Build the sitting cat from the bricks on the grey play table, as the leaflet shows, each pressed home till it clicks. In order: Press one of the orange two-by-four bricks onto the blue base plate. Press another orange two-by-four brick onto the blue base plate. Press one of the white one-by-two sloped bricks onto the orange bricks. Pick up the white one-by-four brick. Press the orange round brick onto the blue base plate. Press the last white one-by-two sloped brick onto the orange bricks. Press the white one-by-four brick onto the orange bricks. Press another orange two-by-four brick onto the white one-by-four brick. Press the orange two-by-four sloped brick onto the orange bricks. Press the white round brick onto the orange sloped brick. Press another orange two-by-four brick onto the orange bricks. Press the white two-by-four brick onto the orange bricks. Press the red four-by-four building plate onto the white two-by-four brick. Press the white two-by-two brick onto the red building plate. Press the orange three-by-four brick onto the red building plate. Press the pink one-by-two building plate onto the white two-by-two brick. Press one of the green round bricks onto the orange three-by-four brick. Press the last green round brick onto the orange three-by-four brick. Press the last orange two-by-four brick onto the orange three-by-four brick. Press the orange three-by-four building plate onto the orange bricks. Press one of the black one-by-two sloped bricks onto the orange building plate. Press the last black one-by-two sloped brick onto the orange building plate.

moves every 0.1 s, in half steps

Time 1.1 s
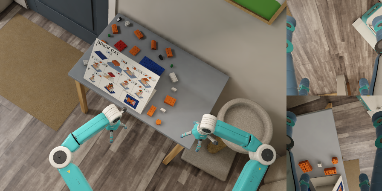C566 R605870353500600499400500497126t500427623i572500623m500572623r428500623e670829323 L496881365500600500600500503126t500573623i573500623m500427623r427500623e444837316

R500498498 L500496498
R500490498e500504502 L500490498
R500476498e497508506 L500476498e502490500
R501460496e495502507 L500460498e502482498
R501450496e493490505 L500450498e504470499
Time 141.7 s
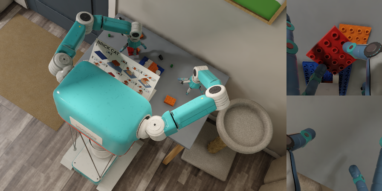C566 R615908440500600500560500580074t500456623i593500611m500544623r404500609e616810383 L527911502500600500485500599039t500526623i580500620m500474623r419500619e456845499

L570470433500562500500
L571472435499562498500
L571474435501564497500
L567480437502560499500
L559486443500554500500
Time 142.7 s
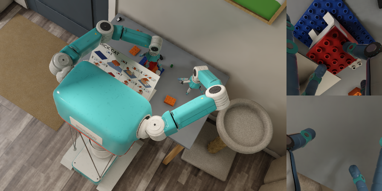C566 R615908440500600500560500580074t500456623i593500611m500544623r404500609e616810383 L553908480501600500558500581039t500526623i580500620m500474623r423500622e481843486

hold
hold
hold
L498498496
L497500495
L496502497
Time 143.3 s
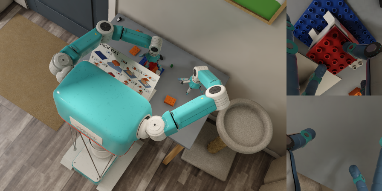C566 R615908440500600500560500580074t500456623i593500611m500544623r404500609e616810383 L553908479500600500559500581039t500526623i580500620m500474623r423500622e481844486

L497504499
L499506498
L499504498
L499502498
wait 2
L499512498
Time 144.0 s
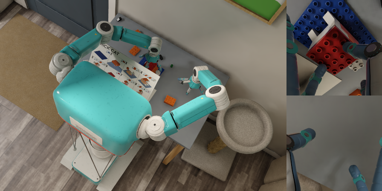C566 R615908440500600500560500580074t500456623i593500611m500544623r404500609e616810383 L553910479501600500558500581039t500525623i580500620m500474623r423500622e481844486

L499522498
L499530498
L499536498499500503500
L499536498
L498536496
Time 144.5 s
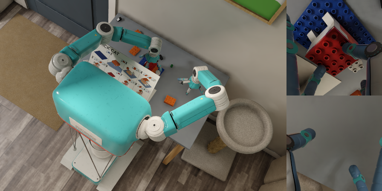C566 R614908439500600500560500580074t500456623i593500611m500544623r404500609e616810383 L553910479501600500558499581039t500524622i580500620m500472621r423500622e482845485

hold
L496536497
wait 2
L498542496
L498548496
L503500501500500500500
hold
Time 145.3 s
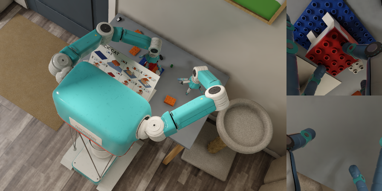C566 R614908439500600500560500580074t500456623i593500611m500544623r404500609e616810383 L553911479501600501558499581039t500525622i580500620m500472621r423500622e482845485

hold
L496498497
hold
R500500500
R501496497 Lt500491497i506500496m500513496
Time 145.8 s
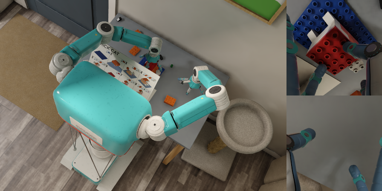C566 R615908440500600500560500580074t500456623i593500611m500544623r404500609e616810383 L553910480501600500558499581038t500526623i581500620m500474623r423500622e482845485

R506488488 L500500500t500495498i505500497m500508497r494500497
R516476477 L500502500t500501500i510500493m500501500r486500491
R529458459 Lt500504500i514500489m500497500r485500490
R542440444 L499500498i511500491m500496501r487500491
R550430434e519476409 L499498498t500505501i509500493r492500494
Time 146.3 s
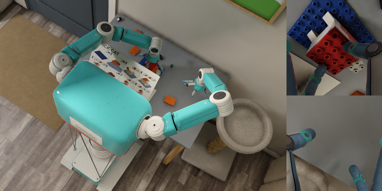C566 R621900432500600500560500580074t500456623i593500611m500544623r404500609e619805372 L553911480501600500558499581040t500527622i591500613m500473622r409500613e482845485

R551428431 L498492501m500496501r495500496
R549430435 L496476502t500504501m500496501r497500497
R542440444 L485464510500496500500m500498501
R528458462 L450472530497488499500t500499500m500501500
R516474477 L418486550496480500500t500497500
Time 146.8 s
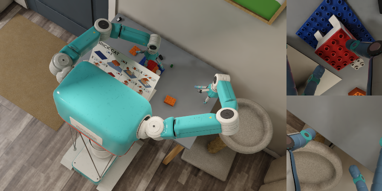C566 R633884416500600501560500580074t500456623i593500611m500544623r404500609e621800351 L549905483501600500555499583048t500531623i595500610m500469624r404500608e477842490

R505486491 L399500562496474500500t500495499i501500499m500507498r500500501
L393508564495472498500t500496500m500504500
L391512565495472498500t500497499m500505499
L389512564496474500500t500500501i502500498m500499501
L390512557496474500500m500499500
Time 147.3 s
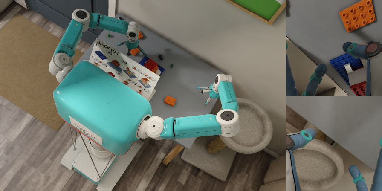C566 R634882415500600500560500580074t500456623i593500611m500544623r404500609e621800350 L519908500503600496532503595038t500526623i594500610m500475623r404500609e447843502

L387512551495472498500
L381512543495472498500i503500497r500500499
L379512533496472497500t500499499
L378510523496474497500r499500499
L375510517496474497500
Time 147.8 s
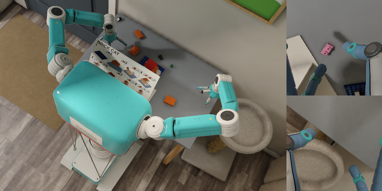C566 R634882415500600500560500580074t500456623i593500611m500544623r404500609e621800350 L487912511507600493507506600039t500526623i594500610m500473623r405500609e414841502

L372512514496472497500
L375512513496474497500
L381510510496474497500
L394510510496478497500
L424506507497484499500
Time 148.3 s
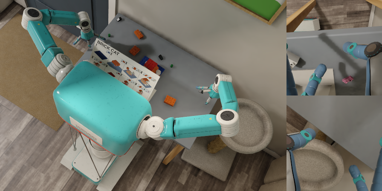C566 R634882415500600500560500580074t500456623i593500611m500544623r404500609e621800350 L454915514511599492483509598039t500526623i594500610m500473623r404500608e388833491

L456502505499490498500
L481500502
hold
hold
hold
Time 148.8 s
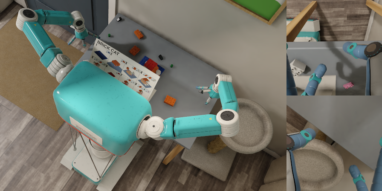C566 R634882415500600500560500580074t500456623i593500611m500544623r404500609e621800350 L448916515513599493478510597039t500526623i594500610m500473623r404500608e384831488

B495500504
B484500512
B471499524
L495494494 B458499534
R497494497 L496494495 B449500541
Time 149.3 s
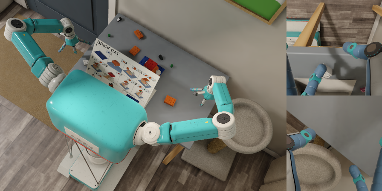C566 R624882412500600500554500584074t500456623i593500611m500544623r404500609e616800346 L432916499513599493472510595039t500526623i594500610m500473623r404500608e372831472

L498496496 B443500548
R498498501 L497498499 B442501553
B444501555
L500498500 B450502555
B460503550
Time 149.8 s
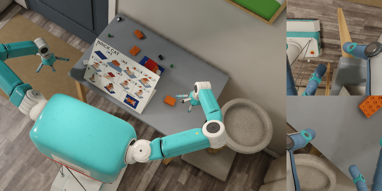C566 R605882403500600500544500590074t500456623i593500611m500544623r404500609e605800337 L403916466514599495461510591039t500526623i594500610m500473623r404500608e348831431

B472503545
B486503537
B502504531
R502500502 B519504534
B533504537
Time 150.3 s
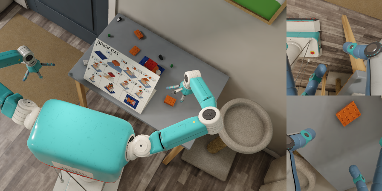C566 R593882422500600501530500595074t500456623i593500611m500544623r404500609e602800353 L385916457514599497448510585039t500526623i594500610m500473623r404500608e334831411

L503500504 B543503539
B548504544
B546504542
B538505531
B526506512
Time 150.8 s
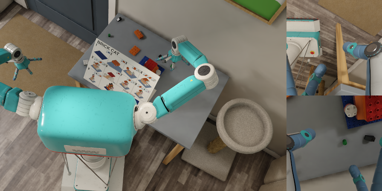C566 R580883470500600500510500599074t500456623i593500611m500544623r404500609e602800404 L369916461515599500432510573039t500526623i594500610m500473623r404500608e328831405

R503494492 L502496498 B512508489
R503494490 B506508475
L500494494 B509507472
L498498502 B513506460
R502502504 L502500506 B516506441
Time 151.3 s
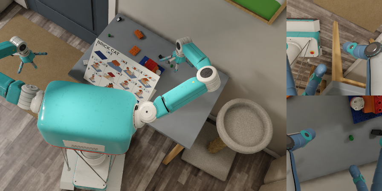C566 R586882466500600500517500599074t500456623i593500611m500544623r404500609e604800401 L376916471515599499437510577039t500526623i594500610m500473623r404500608e331831418

R504498496500502500500 B520505427
R502496494 L502498498 B522502419
L502500502 B523500414
B523499415
B523496424
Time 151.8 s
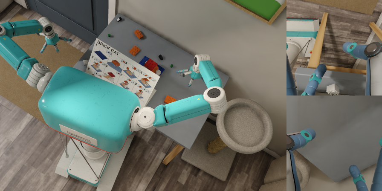C566 R611882440500600500545500589074t500456623i593500611m500544623r404500609e609800376 L410916505514599495461510592039t500526623i594500610m500473623r404500608e349832463

R500498500 B520494436
B517492453
R498498501 B512490474
L497498497 B507488493
R496494502 L492498497
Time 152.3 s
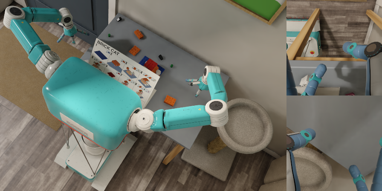C566 R620883426500600500557500582074t500456623i593500611m500544623r404500609e609800360 L431916519513599493475510596039t500526623i594500610m500473623r404500608e368832490

hold
hold
hold
hold
hold
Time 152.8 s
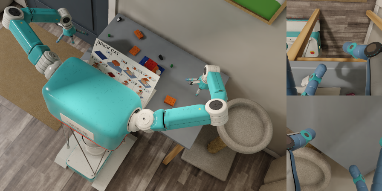C566 R620882427500600500557500582074t500456623i593500611m500544623r404500609e610800361 L430916519513599493474510596039t500526623i594500610m500473623r404500608e367831489

L499496498505502507500 B500500500
L501496497508504514500
L503496497509506516500
L501496497509504516500
L501496497506502510500
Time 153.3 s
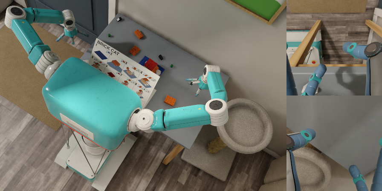C566 R620882427500600500557500582074t500456623i593500611m500544623r404500609e610800361 L430916519501600500477500597039t500526623i594500610m500473623r404500608e369832491

L499498498
hold
hold
hold
B499500500
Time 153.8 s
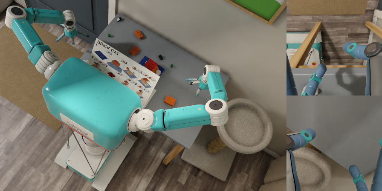C566 R620882427500600500557500582074t500456623i593500611m500544623r404500609e610800361 L430916519500600500477500597039t500526623i594500610m500473623r404500608e370832491

B490500500
B476500500
B463501494
B455502492
B456502493
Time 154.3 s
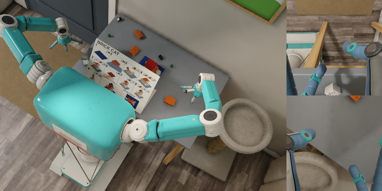C566 R611882413500600500556500583074t500456623i593500611m500544623r404500609e602800349 L420916503500600500476500597039t500526623i594500610m500473623r404500608e361832477

B464502495
B478501496
B492501492
B498502479
R503500501 L503500503 B499502464
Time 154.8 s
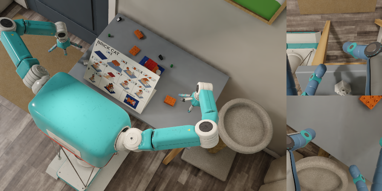C566 R609883400500600500560500580074t500456623i593500611m500544623r404500609e596800336 L423916499500600500481500598039t500526623i594500610m500473623r404500608e360832472

B499500454
R498496496 L501496497 B500499453
B500497458
B501497472
B504495490
